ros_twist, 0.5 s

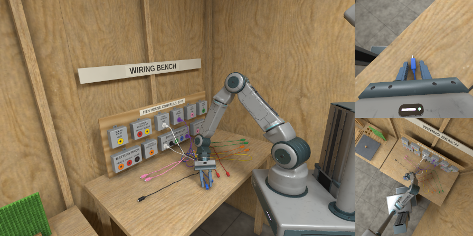R 399 -94 16, -7 57 -82, 99 12 0, 30. Base. Camera 445 765 658, 9 -95 -31, -100 -8 -5

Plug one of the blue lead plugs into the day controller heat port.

twist: {linear: {x: 0.001, y: 0.001, z: 0.000}, angular: {x: 0.00, y: 0.00, z: 0.00}}
gripper: {position: 0.000}
cmd_vel: {linear: {x: 0.000, y: 0.000}, angular: {z: 0.000}}
